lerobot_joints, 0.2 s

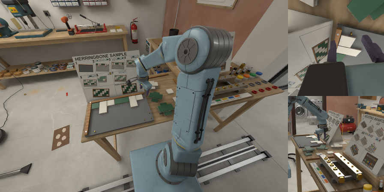R joints 19 18 31 112 -26 53 72, 509 53 74, 12 3 -99, -92 -38 -12, 59. Torso joints 406. Base. Head -15 47. Camera 17 165 533, 66 -17 -73, -25 -97 0
{"j1.pos": 18.7, "j2.pos": 18.4, "j3.pos": 31.0, "j4.pos": 112.2, "j5.pos": -26.4, "j6.pos": 52.9, "j7.pos": 72.0, "grip.pos": 82, "t1.pos": 406.2, "forward.pos": 0.0, "left.pos": 0.0, "turn_left.pos": 0.0, "pan.pos": -14.6, "tilt.pos": 47.2}

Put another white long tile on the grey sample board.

{"j1.pos": 24.9, "j2.pos": 20.2, "j3.pos": 36.4, "j4.pos": 110.3, "j5.pos": -27.6, "j6.pos": 55.8, "j7.pos": 53.4, "grip.pos": 82, "t1.pos": 405.3, "forward.pos": 0.0, "left.pos": -0.2, "turn_left.pos": 0.0, "pan.pos": -14.5, "tilt.pos": 47.2}
